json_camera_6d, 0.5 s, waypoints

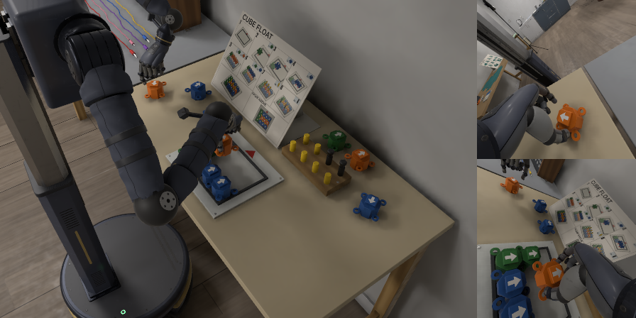R -47 -59 1376, 0 67 74, 18 -73 66, 34, tips 15 12 125, 15 77 125, 6 45 64, -10 42 57, -22 41 52. L -311 -298 1644, 1 68 73, 72 -51 47, 41, tips 15 -8 124, 15 -85 125, 6 -44 74, -10 -40 66, -21 -39 60. Camera 1089, 0 -68 -74
{"right": {"position": [-0.047, -0.059, 1.376], "rotation": [-0.983, -0.136, 0.122, 0.183, -0.728, 0.660], "gripper": 0.034, "thumb": [0.015, 0.012, 0.125], "index": [0.015, 0.077, 0.125], "middle": [0.006, 0.045, 0.064], "ring": [-0.010, 0.042, 0.057], "little": [-0.022, 0.041, 0.052]}, "left": {"position": [-0.311, -0.298, 1.644], "rotation": [-0.694, -0.524, 0.493, 0.720, -0.511, 0.470], "gripper": 0.041, "thumb": [0.015, -0.008, 0.124], "index": [0.015, -0.085, 0.125], "middle": [0.006, -0.044, 0.074], "ring": [-0.010, -0.040, 0.066], "little": [-0.021, -0.039, 0.060]}}

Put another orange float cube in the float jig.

{"right": {"position": [-0.047, -0.041, 1.397], "rotation": [-0.981, -0.142, 0.129, 0.192, -0.722, 0.665], "gripper": 0.019, "thumb": [0.016, 0.020, 0.123], "index": [0.016, 0.069, 0.124], "middle": [0.006, 0.045, 0.064], "ring": [-0.010, 0.042, 0.057], "little": [-0.021, 0.041, 0.052]}, "left": {"position": [-0.311, -0.289, 1.654], "rotation": [-0.695, -0.526, 0.491, 0.719, -0.513, 0.468], "gripper": 0.041, "thumb": [0.015, -0.008, 0.124], "index": [0.015, -0.084, 0.125], "middle": [0.006, -0.044, 0.073], "ring": [-0.010, -0.040, 0.066], "little": [-0.021, -0.039, 0.059]}}
